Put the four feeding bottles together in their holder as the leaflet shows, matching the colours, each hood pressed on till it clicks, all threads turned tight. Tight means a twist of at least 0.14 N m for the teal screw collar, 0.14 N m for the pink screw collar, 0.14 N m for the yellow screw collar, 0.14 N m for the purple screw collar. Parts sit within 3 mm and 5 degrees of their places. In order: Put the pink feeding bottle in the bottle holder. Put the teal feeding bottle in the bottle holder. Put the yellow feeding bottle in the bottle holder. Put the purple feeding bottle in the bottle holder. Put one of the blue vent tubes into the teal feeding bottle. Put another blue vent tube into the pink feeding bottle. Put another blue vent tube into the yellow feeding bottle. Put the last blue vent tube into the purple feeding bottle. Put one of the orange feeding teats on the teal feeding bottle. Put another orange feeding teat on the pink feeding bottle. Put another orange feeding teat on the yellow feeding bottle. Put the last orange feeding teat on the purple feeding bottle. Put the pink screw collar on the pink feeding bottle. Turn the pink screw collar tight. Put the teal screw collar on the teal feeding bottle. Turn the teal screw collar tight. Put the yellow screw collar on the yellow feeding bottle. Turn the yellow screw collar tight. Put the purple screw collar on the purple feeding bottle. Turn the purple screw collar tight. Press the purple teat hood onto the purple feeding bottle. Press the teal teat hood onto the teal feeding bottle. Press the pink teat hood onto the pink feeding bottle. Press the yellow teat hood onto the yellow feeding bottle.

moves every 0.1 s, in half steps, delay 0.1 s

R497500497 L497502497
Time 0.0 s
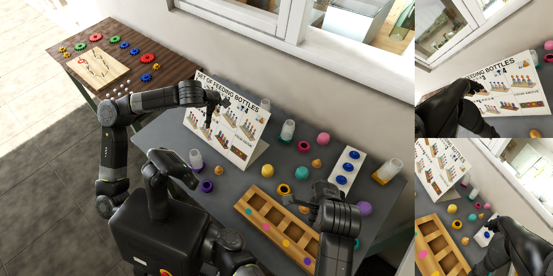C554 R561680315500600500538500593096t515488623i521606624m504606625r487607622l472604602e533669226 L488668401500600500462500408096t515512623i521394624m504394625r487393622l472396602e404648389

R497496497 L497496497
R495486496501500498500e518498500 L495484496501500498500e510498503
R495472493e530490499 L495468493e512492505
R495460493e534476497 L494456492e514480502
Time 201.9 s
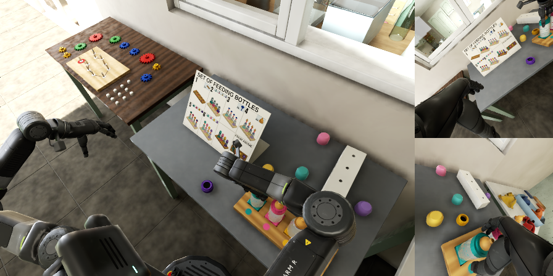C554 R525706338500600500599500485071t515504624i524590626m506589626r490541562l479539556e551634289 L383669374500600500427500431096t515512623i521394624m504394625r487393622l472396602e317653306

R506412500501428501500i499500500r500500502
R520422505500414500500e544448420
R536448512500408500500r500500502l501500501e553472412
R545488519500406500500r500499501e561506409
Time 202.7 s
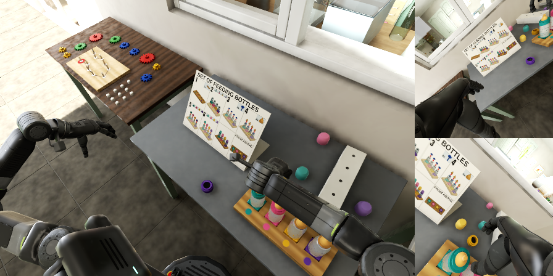C554 R535691343500600500559500581071t515503624i523590626m506590626r490540566l479539559e568629261 L383669374500600500427500431096t515512623i521394624m504394625r487393622l472396602e317653306

R533538512501414501500e522526452
R530538512501418501500e514520469
R530534512501426501500
R528534514501430501500
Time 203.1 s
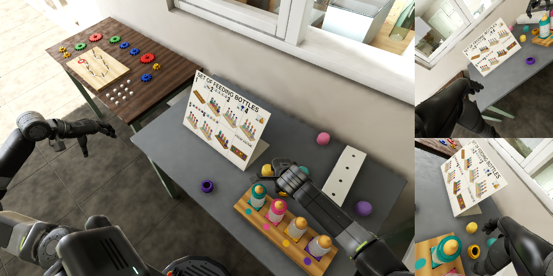C554 R541698345500600499503500600071t515503624i523590626m506590626r490540566l479539560e573635251 L383669374500600500427501431096t515512623i521394624m504394625r487393622l472396602e317653305

R530534515501430501500e506556511
R530536515500428500500e503578523
R530540512500424500500e498592528
R533552512501416501500e485588550
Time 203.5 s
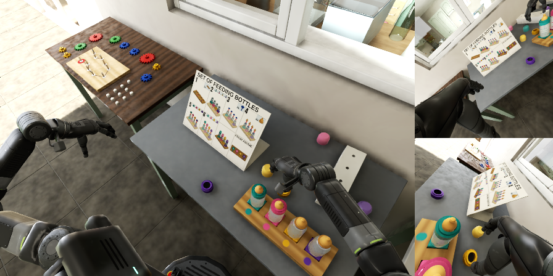C554 R547704348500600499457501590071t515503624i523590626m506590626r490540566l479539560e574646253 L383669374500600500427500431096t515512623i521394624m504394625r487393622l472396602e317653305

R534568514501410501500
R531586514501408499500
R524590512501416499500
R516584507501438499500
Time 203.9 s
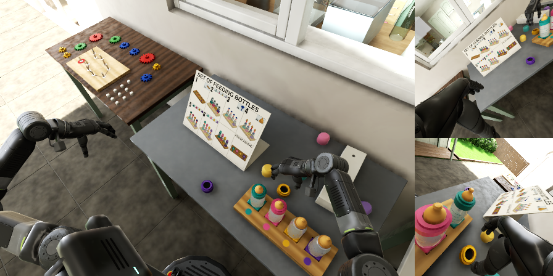C554 R553716351500600500414500551071t515503624i523590626m506590626r490540566l479539560e569662266 L383669374500600500427500431096t515512623i521394624m504394625r487393622l472396602e317653305

R509562503500462500500
R504534499501482499500
hold
R503502497
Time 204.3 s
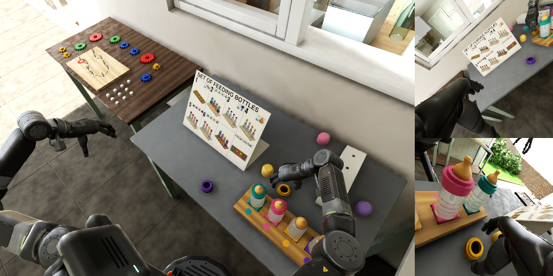C554 R554729352499600500402499522071t515503624i523590626m506590626r490540566l479539560e561669277 L383669374500600500427500431096t515512623i521394624m504394625r487393622l472396602e317653306

hold
Rt500501500m500499500
R503516500t500505500i500496500m500495500
R503534500
